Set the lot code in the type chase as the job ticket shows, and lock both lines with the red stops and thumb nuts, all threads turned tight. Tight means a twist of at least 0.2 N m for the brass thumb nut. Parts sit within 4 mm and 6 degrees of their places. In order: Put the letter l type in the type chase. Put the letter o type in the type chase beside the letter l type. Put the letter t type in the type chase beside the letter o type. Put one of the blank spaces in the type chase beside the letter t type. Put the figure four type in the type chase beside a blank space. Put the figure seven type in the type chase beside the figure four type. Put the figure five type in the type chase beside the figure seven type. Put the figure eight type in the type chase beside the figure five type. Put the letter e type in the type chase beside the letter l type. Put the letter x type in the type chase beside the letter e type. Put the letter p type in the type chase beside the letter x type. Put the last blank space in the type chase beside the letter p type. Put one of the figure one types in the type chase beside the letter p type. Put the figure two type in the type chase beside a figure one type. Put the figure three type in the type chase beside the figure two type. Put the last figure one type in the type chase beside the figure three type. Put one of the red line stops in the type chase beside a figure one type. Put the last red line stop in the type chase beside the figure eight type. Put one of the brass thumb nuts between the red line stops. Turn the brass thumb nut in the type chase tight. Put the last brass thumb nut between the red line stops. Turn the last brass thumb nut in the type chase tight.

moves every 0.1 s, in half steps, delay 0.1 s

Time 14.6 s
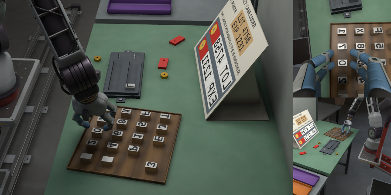C537 R465716514508591541598500481038t518473646i518527647m482528646r482473646e417583524

R502514501i500499500
R501528503t500504500i500496500m500496500r500504500
R501526503t500507500i500492500m500493500r500507500
R502512501t500510500i500490500m500490500r500510500
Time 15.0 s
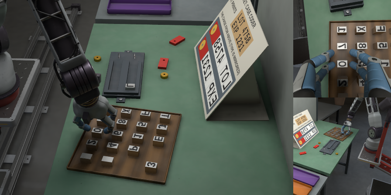C537 R465720514508591541598500481032t518476646i518524647m482525646r482476646e419585523

Rt500501500i500497500m500498500r500502500
R500498500t500504499i500493498m500493498r500507498
R500482500t500506497i500490496m500489496r500512496
R500460504t500508497i500489495m500487495r500513495
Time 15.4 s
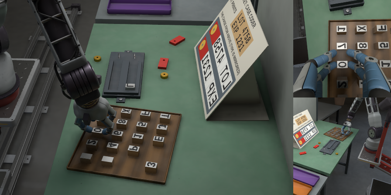C537 R465719514508591541598500481017t518483645i518515645m482521646r482479646e419584523

R508436520i500492497m500488496
R517428542502498501500i500497499m500488496r500512496
R529448571502494505500
R538476593501492507500
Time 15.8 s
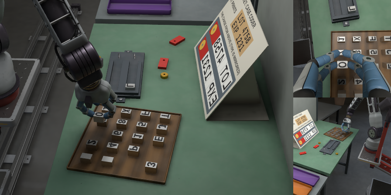C537 R468707523506591542598502482004t518488643i518508642m482521646r482480646e413579533

R542494604500492509500
R541498606503492508500
R543500607503492508500
R543500607504492506500
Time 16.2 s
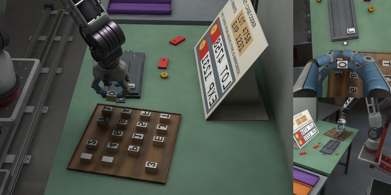C537 R476706544498591542599508488004t518488643i518508642m482521646r482480646e418579542

R543500607502492505500
R542504604502492505500
R539516600503492508500
R535530587504494506500
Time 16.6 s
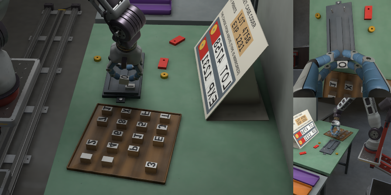C537 R485707566490590542599513494004t518488643i518508642m482521646r482480646e426582550

R522540554503496504500
R508542520
R502530501
hold
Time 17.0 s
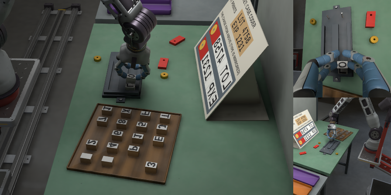C537 R487715573488590543599515496004t518488643i518508642m482521646r482480646e434586552

hold
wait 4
R500502500
R500506500
R500508500
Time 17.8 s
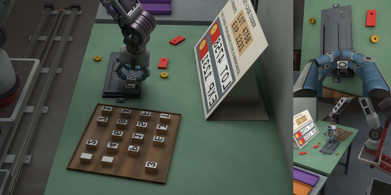C537 R487715573488590543599515496004t518488643i518508642m482521646r482480646e434586552

R503506499
R501506498499502493500
R496506498498502486500
R493508496498500481500
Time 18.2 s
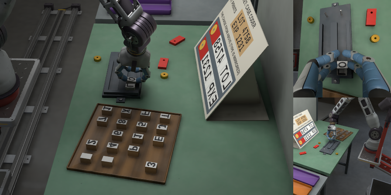C537 R487717573491590542599512495004t518488643i518508642m482521646r482480646e433586552

R493510496500498482500
R495508497501500485500
R496504498500500491500
hold
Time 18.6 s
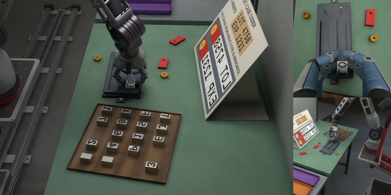C537 R486719572502591543600500496004t518488643i518508642m482521646r482480646e431584552

hold
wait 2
Rt500498501i500503501m500491497r500509497
Rt500492502i500510503m500498499r500502499
Rt500486503i500517504m500505501r500495501
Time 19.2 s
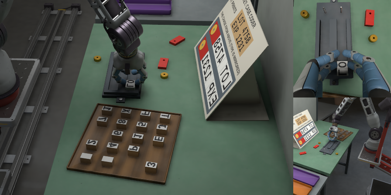C537 R486719572502591542600500496009t518485644i518511643m482521646r482479646e431584552

Rt500487503i500516504m500506501r500493501
Ri500511502m500506501r500493501
Rt500497500r500493500
Rm500502500
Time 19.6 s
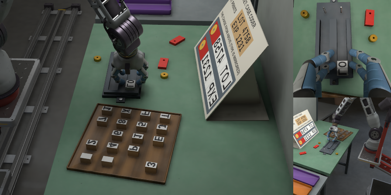C537 R486719572502591542600500496037t518473647i518527647m482527647r482473646e431584552

hold
R499488502
R500470500r500501501
R511456483500502500500
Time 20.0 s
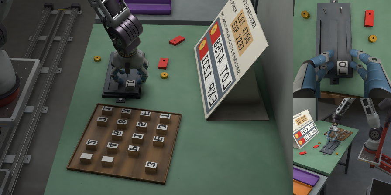C537 R486716572502591542600500496038t518473646i518527647m482528647r482470646e429583552

R528452458500504500500r500502500
R544464435500506500500
R553482421500508500500
R557498414499510502500
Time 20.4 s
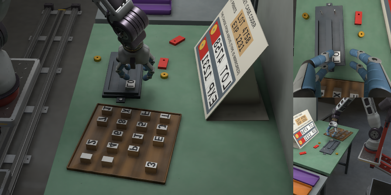C537 R494709560504591542600500492038t518473646i518527647m482528647r482472646e428583547

R557498414500510500500
R559500413500510500500
R557502414500510500500
R555512418500510500500
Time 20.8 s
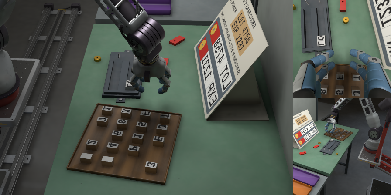C537 R506709543506590542599500485038t518473646i518527647m482528647r482472646e435589539

R552522423498508499500
R537534445498506499500
R517538475
R504528496
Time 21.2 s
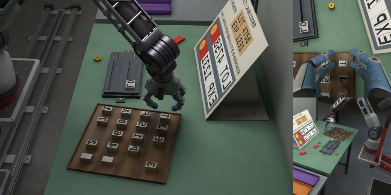C537 R514715531508591542598500480038t518473646i518527647m482528647r482472646e442596532

R500514500
hold
R500500500
Ri500499500m500499500
R500510500t500504500i500495500m500495500r500504500
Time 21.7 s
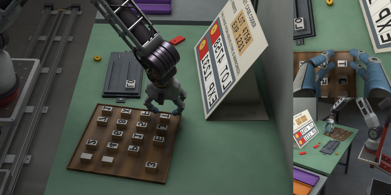C537 R514716531508591541598500480038t518473646i518527647m482528647r482472646e443597532

R499524497t500507500i500492500m500492500r500507500
R499526497t500510500m500490500r500510500
R500516500t500504500i500494500m500495500r500506500
R500506500t500504500i500494500m500499500r500499500
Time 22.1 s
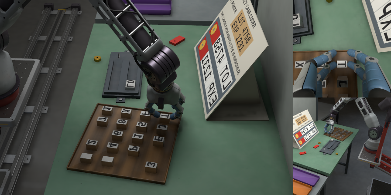C537 R514720531508591541598500480022t518481646i518520647m482521647r482478647e445599531

Rt500501500i500496499m500495499r500504499
R500490500t500505498i500493497m500490497r500509497
R499472502t500507497i500489495m500485495r500515495
R496446509t500507497m500485495r500515495
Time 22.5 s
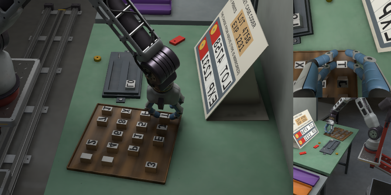C537 R514718531508591541598500480010t518486645i518512644m482520647r482478647e444598531

R489428521
R475436546501496503500
R461462568501492507500m500486495
R455486585502490510500
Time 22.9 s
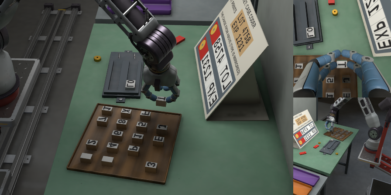C537 R509706539506591542599502483000t518490643i518506642m482520647r482479646e436590537

R452496590502490510500
R452500590502490510500
R451500589500492509500
R451500589500492509500
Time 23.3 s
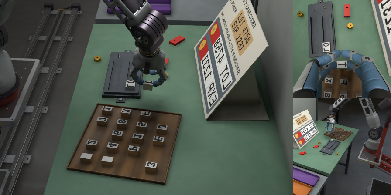C537 R499706558497591542599508489000t518490643i518506642m482520647r482479646e432586546

R450500591503492508500
R456514583503492508500
R460530574503492508500
R473542549
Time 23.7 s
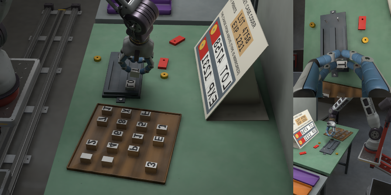C537 R489709575489590542599514495000t518490643i518506642m482520647r482479646e430584554

R487542521
R498530504
R501514498
hold
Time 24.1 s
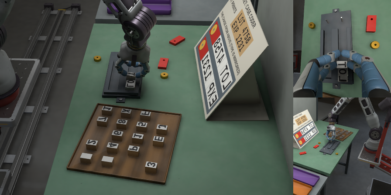C537 R488715578488590543599515496000t518490643i518506642m482520647r482479646e434586555

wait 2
R500502500
R502504501
R504506500
R504506500
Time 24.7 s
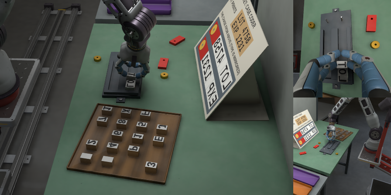C537 R488716578488590543599515496000t518490643i518506642m482520647r482479646e435587555

R501506498499500493500
R496508496498500486500
R494508495498500481500
R493508496500500482500
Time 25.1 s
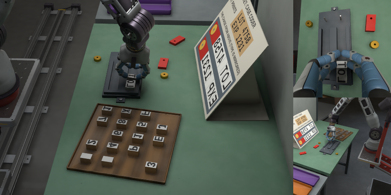C537 R488717578494590542600508496000t518490643i518506642m482519647r482478646e433585555

R494506499501500485500
R496504498
hold
hold
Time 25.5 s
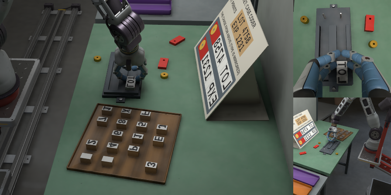C537 R487718577502590543600500496000t518490643i518506642m482519647r482479646e431584554

R500500500
Rt500496502i500505502m500490497r500510497
Rt500489503i500514504m500500499r500502499
Rt500484503i500520504m500507500r500495500
Rt500487502i500517503m500508500r500494500
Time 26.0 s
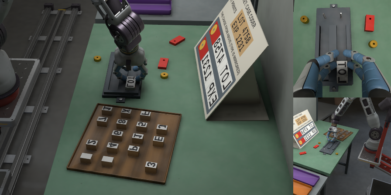C537 R487718577502590543600500496020t518480646i518517645m482522647r482477646e431584554

Rm500507500r500494500
Rm500504500r500497500
Ri500502500m500501500
R500498500
R500482500
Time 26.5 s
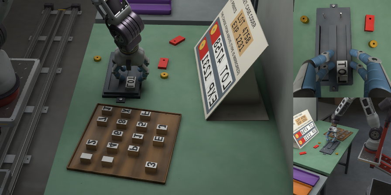C537 R487718577502591542600500496038t518473647i518527647m482528647r482472646e431584554

R498462495
R495452466
R490456430500504500500
R486470403500506500500
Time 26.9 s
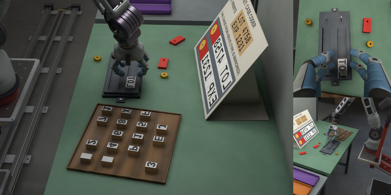C537 R486711573502591542600500496038t518473647i518527647m482528647r482472646e424581552

R483488391499506502500
R483500386499504502500
R483502386498504499500
R483500386498506499500
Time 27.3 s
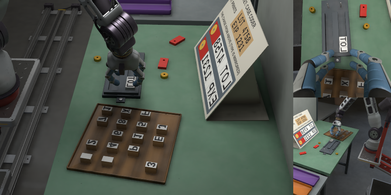C537 R483708550504590543600500492038t518473647i518527647m482528647r482472646e421580542

R485500387499506502500
R485502387499506502500
R485502387497506501500
R483500386498506499500
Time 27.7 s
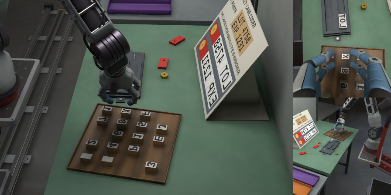C537 R480708527506590542599500487038t518473647i518527647m482528647r482472646e420583531

R483500386500504500500
R483500386499506502500
R485502387499506502500
R485510392498506499500
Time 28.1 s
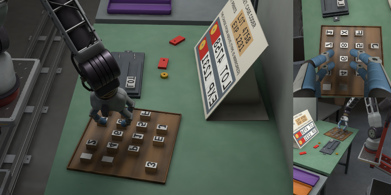C537 R477708503507590542599500483038t518473647i518527647m482528647r482472646e420587520

R486524399498504499500
R490538435
R496544471499502502500
R500532496
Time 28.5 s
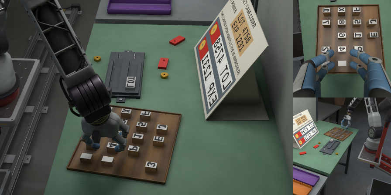C537 R475714486508590542598500481038t518473647i518527647m482528647r482472646e422593510

hold
hold
hold
R499514502500498500500t500504500i500497500m500496500r500503500
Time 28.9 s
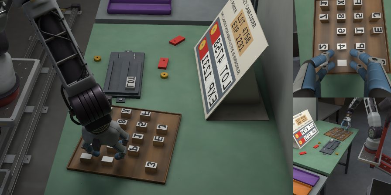C537 R475717486508591541598500480038t518473647i518527647m482528647r482472646e423593509

R498528504t500507500i500494500m500493500r500506500
R499526502t500510500i500490500m500490500r500510500
R500514500t500505500i500494500m500495500r500510500
Rt500505500i500495500m500494500r500505500
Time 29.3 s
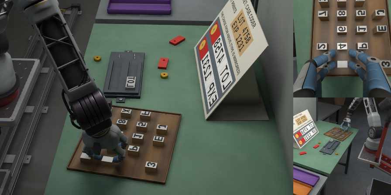C537 R474721486508591542598500481023t518481647i518521647m482521647r482478647e424595507

Rt500502499i500498499m500497499r500503499
Rt500505498i500494498m500491497r500507497
R499498502t500507497i500490496m500486495r500512495
R499480502t500507497i500489496m500484494r500514495
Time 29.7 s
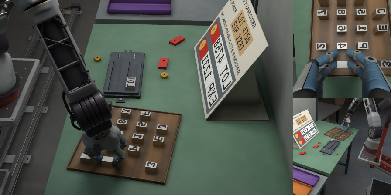C537 R474721486508591541598500481014t518485645i518516645m482521647r482479647e424595507

R501458503m500485495
R504434520
R508426542i500499500
R510444574501498503500
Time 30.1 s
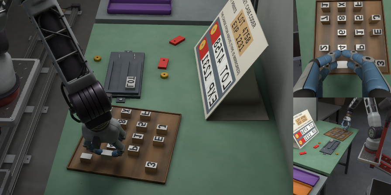C537 R475711489508591541598500481000t518491643i518507642m482520647r482479646e420589514

R516476598502494505500
R518494612502492505500
R517498614502494505500
R515498613500496504500
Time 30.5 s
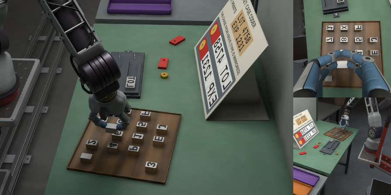C537 R478706509504591542599503485000t518491643i518507642m482520647r482479646e420584526

R518500612500496504500
R518500612502494505500
R518500612502494505500
R516500611503496504500
